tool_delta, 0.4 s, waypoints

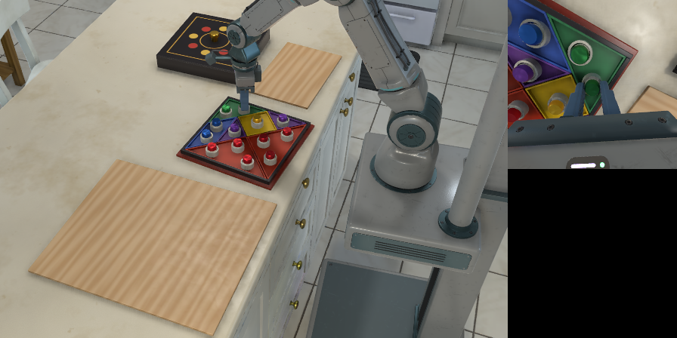R -27 1054 1356, -1 100 -1, -8 1 100, 23. Base. Camera 1096, 0 69 72, 100 0 0

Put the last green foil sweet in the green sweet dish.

R500500499500500500515 B500500500
